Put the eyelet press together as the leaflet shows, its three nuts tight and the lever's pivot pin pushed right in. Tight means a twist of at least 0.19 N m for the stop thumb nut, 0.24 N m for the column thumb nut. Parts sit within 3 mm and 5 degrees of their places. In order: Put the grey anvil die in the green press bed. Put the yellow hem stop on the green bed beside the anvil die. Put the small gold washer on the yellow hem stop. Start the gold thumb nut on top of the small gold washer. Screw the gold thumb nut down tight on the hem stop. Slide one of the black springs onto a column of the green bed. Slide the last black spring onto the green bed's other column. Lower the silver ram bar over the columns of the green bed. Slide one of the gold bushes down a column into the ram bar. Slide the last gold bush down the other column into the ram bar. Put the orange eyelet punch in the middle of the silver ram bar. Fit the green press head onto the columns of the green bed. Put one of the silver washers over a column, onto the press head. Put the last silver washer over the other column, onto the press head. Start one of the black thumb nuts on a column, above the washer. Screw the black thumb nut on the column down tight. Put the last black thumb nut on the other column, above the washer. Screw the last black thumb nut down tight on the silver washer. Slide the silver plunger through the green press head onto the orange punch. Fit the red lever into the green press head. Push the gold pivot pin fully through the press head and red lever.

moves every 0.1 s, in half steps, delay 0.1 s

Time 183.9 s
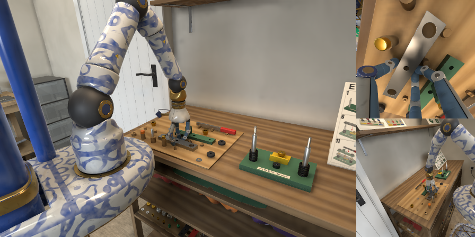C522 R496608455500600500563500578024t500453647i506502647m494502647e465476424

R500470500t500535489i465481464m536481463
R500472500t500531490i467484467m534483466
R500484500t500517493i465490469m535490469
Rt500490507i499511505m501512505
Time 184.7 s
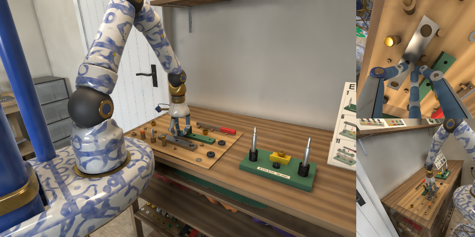C522 R496603455500600500563500578010t500474647i506501648m493501648e463474421

Rt500506500
Rt500506500
Rt500506500
Rt500506500
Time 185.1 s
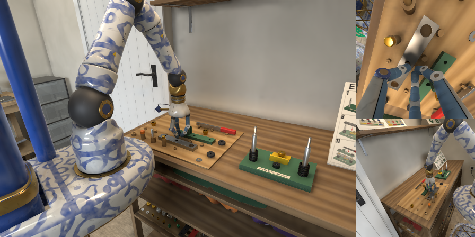C522 R496603455500600500563500578005t500482647i506502648m493502648e463474421

Rt500506500
Rt500490500i504504499m497504499
Rt500483501
Rt500482501
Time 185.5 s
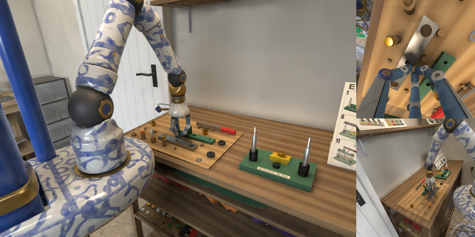C522 R496603455500600500563500578013t500476647i508504647m492504647e463474421

Rt500479501
Rt500479499
Rt500482499
hold
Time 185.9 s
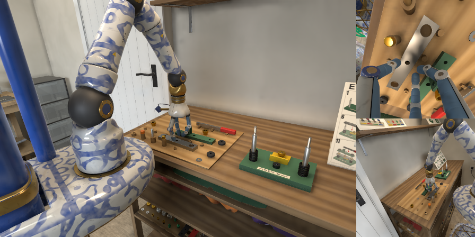C522 R496603455500600500563500578031t500453648i510506647m490506647e463474421

Rt500495499
hold
hold
R500512498
R500524498
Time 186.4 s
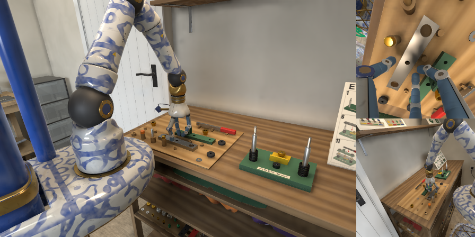C522 R496603455500600500563500578036t500446646i510506647m490506647e463474421

R500528498
R500524500
R500516500
hold
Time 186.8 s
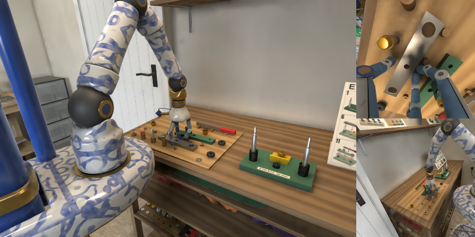C522 R496609455500600499563501578036t500446646i510506647m490506647e466477425

hold
hold
Rt500505500i496497500m505497500
hold
Rt500505500i495497500m505497500
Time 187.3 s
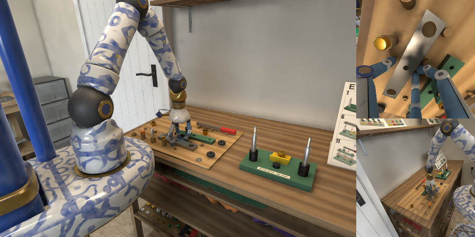C522 R496609455500600500563500578031t500448646i508505647m492505647e466477425

Rt500505500i496498499m504498499
Rt500505500i496499499
Rt500501500
Rt500509499i487494492m513493492
R500500500t500521496i475487481m525486480
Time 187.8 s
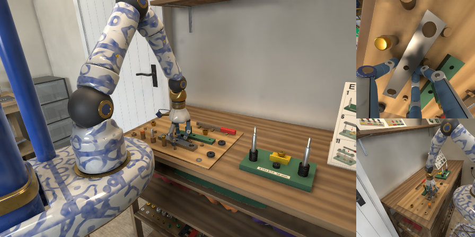C522 R496609455500600500563500578026t500452647i506503648m494503648e466477425

Rt500532491i466481467m535481466
Rt500533489i464481464m536481463
Rt500534489i463481464m537480463
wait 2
R502494500
R502488500
R500486500
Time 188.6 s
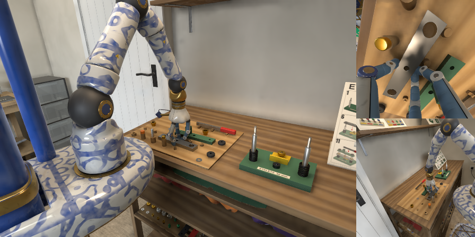C522 R496609455500600500563500578020t500455646i505501646m495501647e466477425

R498484500i464480463
R500484500
R500478500
hold
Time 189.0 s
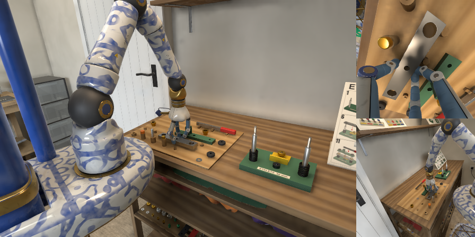C522 R496606455500600500563500578020t500455646i505501647m495501647e465475423

hold
hold
hold
hold
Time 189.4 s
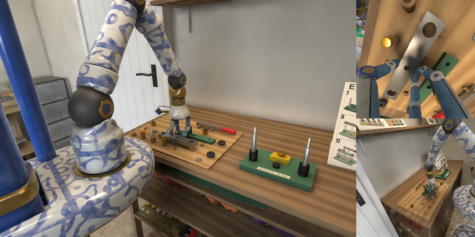C522 R496605455500600500563500578020t500455646i505501647m495501647e464475423

hold
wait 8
R500484498
R500474498
R500472500
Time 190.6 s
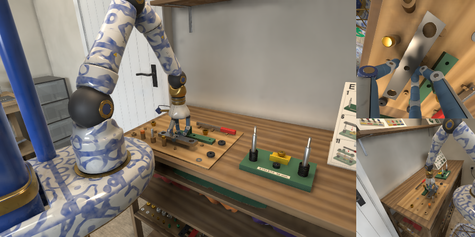C522 R496603455500600500563500578020t500455646i505501647m495501647e463474421

R500476500
R500482500
hold
hold
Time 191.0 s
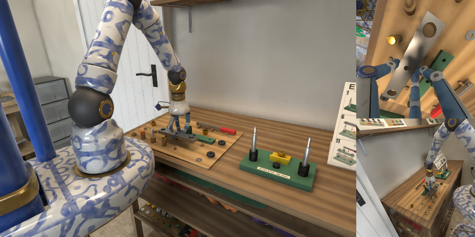C522 R496600455500600500563500578020t500455646i505501647m495501647e462472420

hold
R512484490
R529472482
R547460473
R561450464500500502500
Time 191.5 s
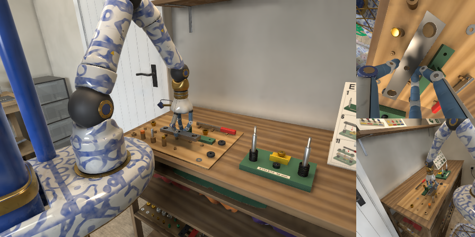C522 R500597452500600500563500578020t500455646i505501647m495501647e463471418

R570440458
R575436455500498502500
R575434455
R577436455
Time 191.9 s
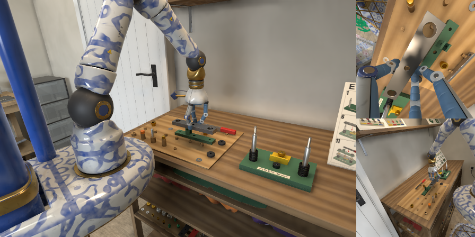C522 R516585443499600501562500578020t500455646i505501647m495501647e466468409

R578436453500500500500
R578438453
R580442454500498502500
R582448452500498502500e532512495
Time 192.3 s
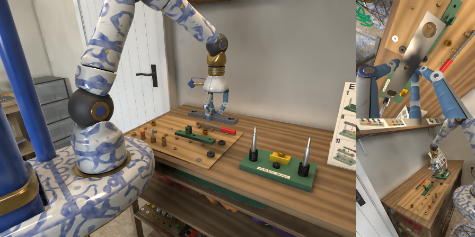C522 R533571433499600501562500579020t500455646i505501647m495501647e470467403

R587460449e539518498
R589472448500498500500e552524497
R591482446502498500500e559532494
R592490444
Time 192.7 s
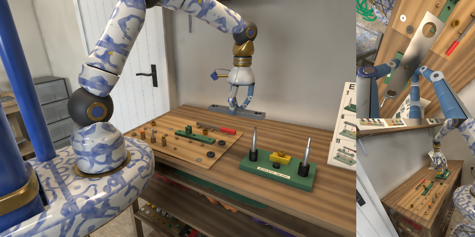C522 R555564421497600502561500579020t500455646i505501647m495501647e483473402

R592496444
R591502446500498500500
R584510451
R573518456500500500500
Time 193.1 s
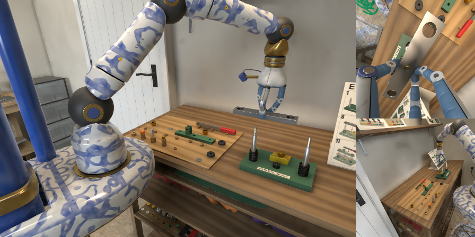C522 R575565409496600503560500580020t500455646i505501647m495501647e498485399

R554518467
R536514477500500498500
R517506489
hold
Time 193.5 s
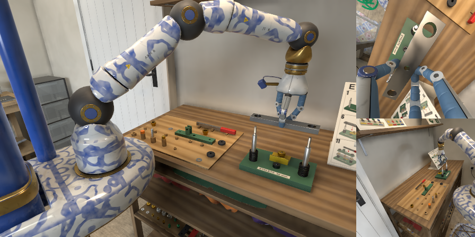C522 R584570404496600503560500580020t500455646i505501647m495501647e506493396

hold
hold
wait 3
R498492500
hold
